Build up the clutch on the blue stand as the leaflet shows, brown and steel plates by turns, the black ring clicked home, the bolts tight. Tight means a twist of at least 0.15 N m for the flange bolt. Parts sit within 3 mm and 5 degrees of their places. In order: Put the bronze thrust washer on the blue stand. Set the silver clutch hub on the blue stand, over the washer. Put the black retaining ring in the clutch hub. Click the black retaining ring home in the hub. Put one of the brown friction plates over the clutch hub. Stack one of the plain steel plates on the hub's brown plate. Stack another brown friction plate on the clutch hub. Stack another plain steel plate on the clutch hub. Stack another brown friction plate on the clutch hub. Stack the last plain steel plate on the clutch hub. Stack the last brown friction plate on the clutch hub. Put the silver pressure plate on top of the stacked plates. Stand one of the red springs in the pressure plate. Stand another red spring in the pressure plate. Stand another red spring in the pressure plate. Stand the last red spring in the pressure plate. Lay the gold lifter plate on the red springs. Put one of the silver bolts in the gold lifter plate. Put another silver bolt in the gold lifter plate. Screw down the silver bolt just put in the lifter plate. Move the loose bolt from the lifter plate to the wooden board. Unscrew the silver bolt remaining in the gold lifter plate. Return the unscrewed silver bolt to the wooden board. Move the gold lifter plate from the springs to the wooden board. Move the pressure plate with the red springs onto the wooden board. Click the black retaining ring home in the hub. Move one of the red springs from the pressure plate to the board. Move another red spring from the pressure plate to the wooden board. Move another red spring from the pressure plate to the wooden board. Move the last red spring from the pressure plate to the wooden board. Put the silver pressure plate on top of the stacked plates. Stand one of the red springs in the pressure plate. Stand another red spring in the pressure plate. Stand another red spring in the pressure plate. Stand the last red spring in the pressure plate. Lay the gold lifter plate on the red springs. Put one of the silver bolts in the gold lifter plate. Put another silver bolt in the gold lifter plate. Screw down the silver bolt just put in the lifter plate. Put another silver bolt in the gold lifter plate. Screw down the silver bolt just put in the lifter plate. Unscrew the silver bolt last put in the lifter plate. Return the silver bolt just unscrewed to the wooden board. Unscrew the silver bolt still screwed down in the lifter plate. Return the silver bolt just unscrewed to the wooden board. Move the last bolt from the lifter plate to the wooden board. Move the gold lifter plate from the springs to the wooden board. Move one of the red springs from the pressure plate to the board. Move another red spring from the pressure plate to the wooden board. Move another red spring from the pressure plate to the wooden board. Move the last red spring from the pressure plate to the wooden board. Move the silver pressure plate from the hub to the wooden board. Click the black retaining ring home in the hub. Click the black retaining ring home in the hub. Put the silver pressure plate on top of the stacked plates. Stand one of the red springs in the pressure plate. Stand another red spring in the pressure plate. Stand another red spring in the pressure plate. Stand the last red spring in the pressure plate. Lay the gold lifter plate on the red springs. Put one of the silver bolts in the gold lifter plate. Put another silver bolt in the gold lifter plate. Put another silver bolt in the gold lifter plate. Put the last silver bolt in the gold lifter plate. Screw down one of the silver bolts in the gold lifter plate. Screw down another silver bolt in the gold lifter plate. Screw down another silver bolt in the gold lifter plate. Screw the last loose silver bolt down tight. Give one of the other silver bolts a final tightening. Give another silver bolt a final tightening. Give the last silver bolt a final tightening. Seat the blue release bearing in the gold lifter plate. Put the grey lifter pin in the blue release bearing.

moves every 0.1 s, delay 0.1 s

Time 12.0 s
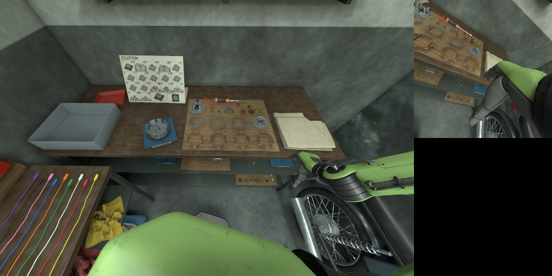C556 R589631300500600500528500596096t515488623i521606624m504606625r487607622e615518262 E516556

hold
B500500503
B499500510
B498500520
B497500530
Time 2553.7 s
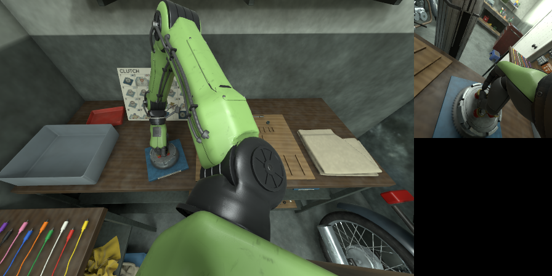C552 R457635334500600499497499400000t518535606i519556608m507544566r490541558e487526347 E434552

R499500501501517500500
R500500501500517500500m500501498r500501499
R500500501499516500500
R500500501499516500500
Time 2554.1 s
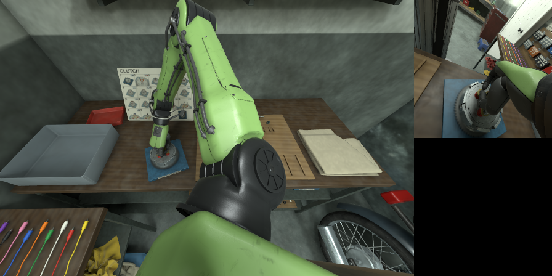C552 R457635334500600500472500404000t518535606i519556608m507544564r490542556e496526350 E434552

R500500501498517500500
R500500502497517499500
R500500502496516499500
R500500502496516499500
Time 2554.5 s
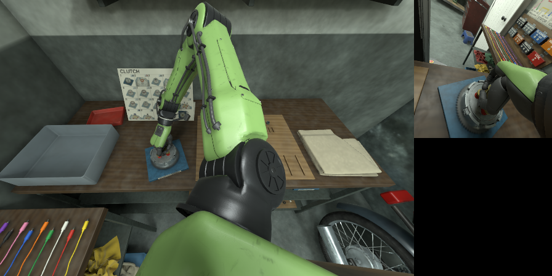C552 R457635335501600497449497414000t518535606i518556608m507545563r490543556e505528352 E434552

R500501502495517499500
R500501502494517498500
R500501502494515498500t500505497i501494496
R500501501496509499500t500502499i500498499
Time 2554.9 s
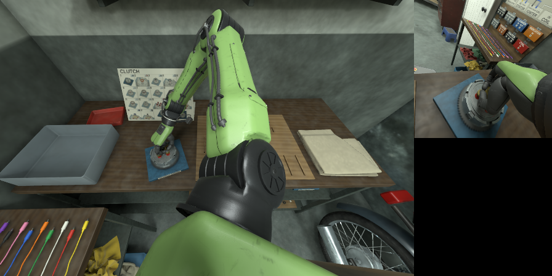C552 R457635335501599489429493430000t518536606i518556608m507545563r490543556e513531354 E434552

Rt500499500i500501500
Rt500497500i500502500
Rt500495502i499504500
R500500500t500498500
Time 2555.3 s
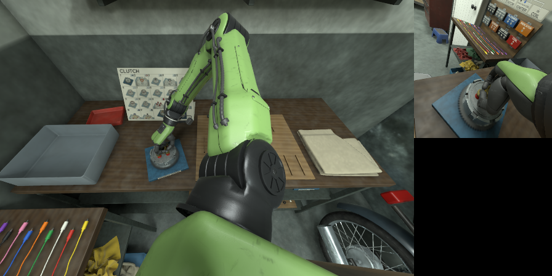C552 R457635335501599486423492436001t518535606i518557608m507545563r490543556e516533354 E434552

Ri499504500m500499505r500499504
Rm500499506r500499505
Ri500501499m499500507r500499506
Rm499500506r500499506
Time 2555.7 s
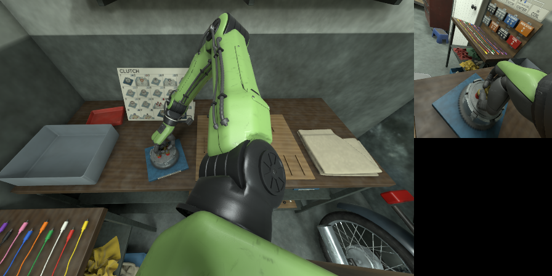C552 R457635335501599486423491436005t518533606i518562608m507544567r490542559e516533354 E434552

Rm500500505r500499505
Rm500500502
Rm500500502
R500500500501499500500
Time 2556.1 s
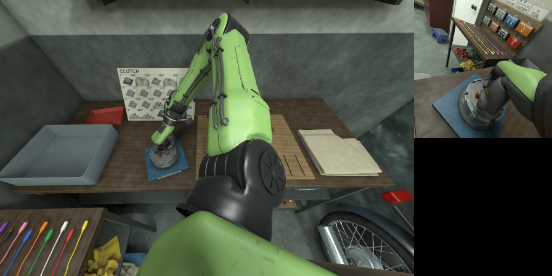C552 R457635335501599486423491436005t517533606i518562608m506544573r490541565e516533354 E434552

R500500499503493501500
R500499499505487501500m500500501
R499499499506484501500r500500501
R499500499505484502500
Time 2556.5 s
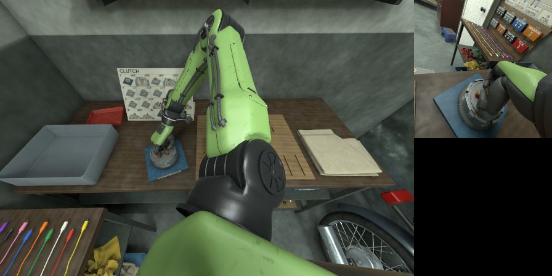C552 R457635335501600491433494426005t517533606i518562608m506543574r490541565e513531353 E434552

R500500498504484502500
R500500499504483501500
R500500499504483500500
R499500499503484500500
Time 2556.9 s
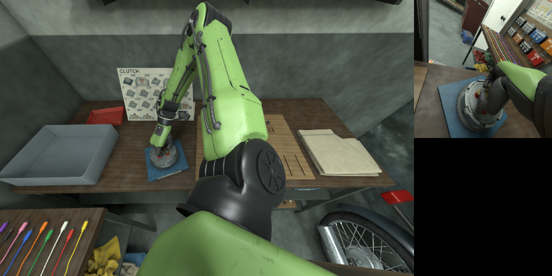C552 R456635335500600498453498412005t517533606i518562608m506543574r490541566e504528352 E434552

R500500499502484501500
R501500499501483500500
R501499499500483500500
R500500499500484500500
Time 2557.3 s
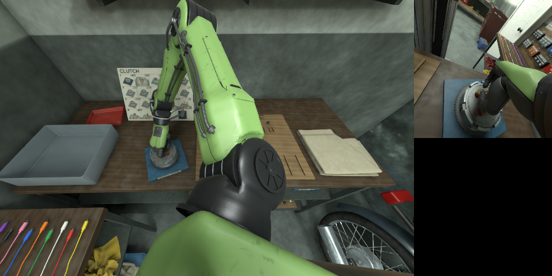C552 R457635334500600500477500403005t517533606i518562608m506543574r490541566e495526349 E434552

R500500500499484500500
R500500500498483500500
R500500500498483500500
R500500499497485500500
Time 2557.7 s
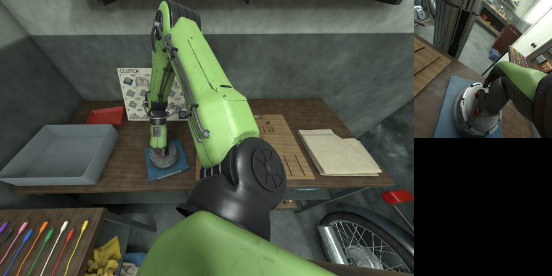C552 R457635334500600498502498400005t517533606i518562608m506543574r490541566e487526347 E434552

R500500499498491499500
hold
hold
Rt500504500i500496500
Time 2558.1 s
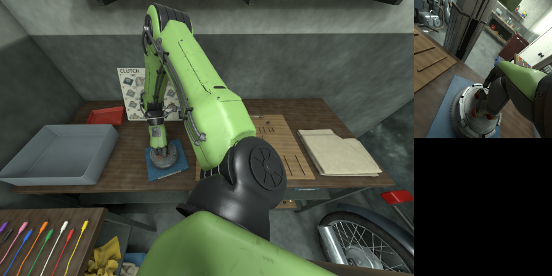C552 R457635334501600496513496401005t517533606i518562608m506543574r490541566e482527345 E434552

Ri501495500
hold
Rt500498500i501495500
Rt500497500i500495500
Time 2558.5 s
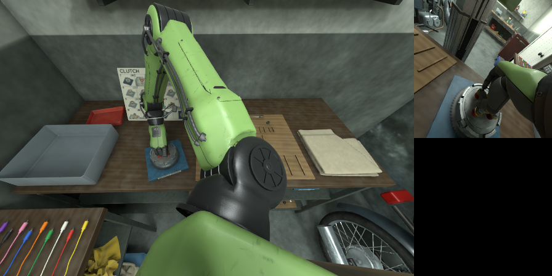C552 R457635334501600496513496401000t518536606i519557608m506543574r490541566e482527345 E434552

Ri499500500
Rt500502499i500498498m500500499r500500499
Rt501506497i501496496m500500497r500500497
Rt501509497i502493496
Rt501507497m500500497r500500497
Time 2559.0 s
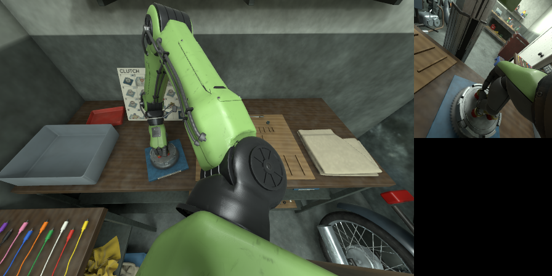C552 R457635334501600496513496401000t518535605i519556608m506543573r490541565e482526345 E434552

Ri501492496m500500497r500500497
Rm500500497
R500500500500501500500m500500497r500500497
R500500500501506501500m500500497r500500497
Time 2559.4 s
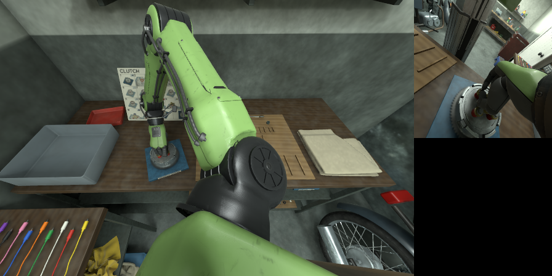C552 R457635334501600496513496401000t518536606i518556608m506543569r490541561e482526345 E434552

R500500500502513501500
R500500501503516500500m500500497r500501497
R500500501502516500500
R500500500501516500500
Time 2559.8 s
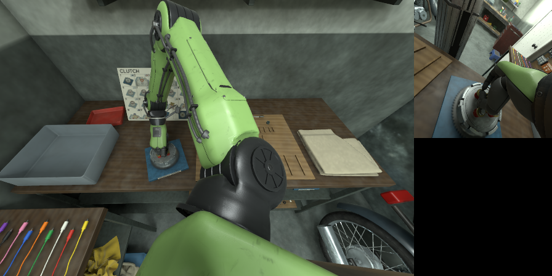C552 R457635334500600499497499400000t518535606i519556608m506543566r490541558e487526347 E434552

R500500501501516500500m500501498r500501499
R500500501500516500500
R500500501499516500500
R500500501499516500500
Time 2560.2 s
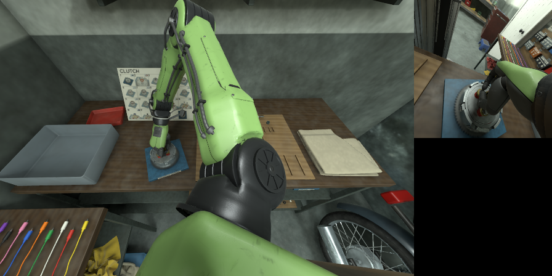C552 R457635334500600500473500404000t518535606i519556608m506544563r490542556e496526349 E434552

R499500501498516500500
R500500501498516499500
R500500501497516499500
R500500501496516499500
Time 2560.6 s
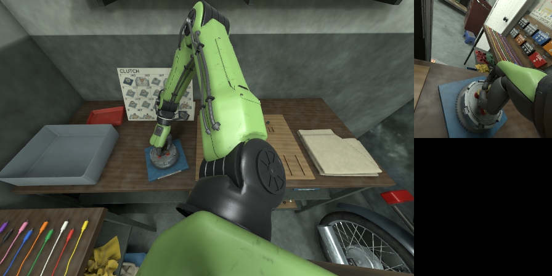C552 R456635335501600498451498413000t518535606i519556608m506544563r490542556e504528352 E434552

R500500502495516499500
R500500502495516499500
R500500501495515498500t500505498i501494497
R500500501497509499500t500502499i500498499
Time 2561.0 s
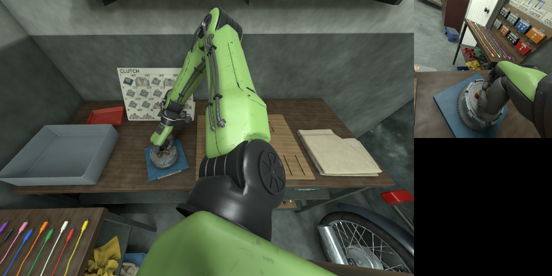C552 R457635335501600491431494428000t518535606i519556608m506544563r490542556e512531353 E434552

Rt500499500i500501500
Rt500497500i500502500
Rt500496501i500504500
Rt500498501i499505500m500499503r500499502
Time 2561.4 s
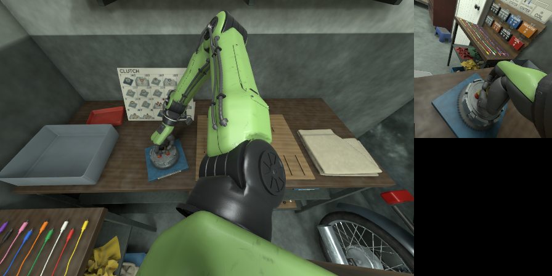C552 R456635335501599488426493434001t518535606i518557608m506544563r490542556e515532354 E434552

Rm500500506r500499505
Rm500499508r500499505
Rm500500506r500499506
Rm500500505r500499505
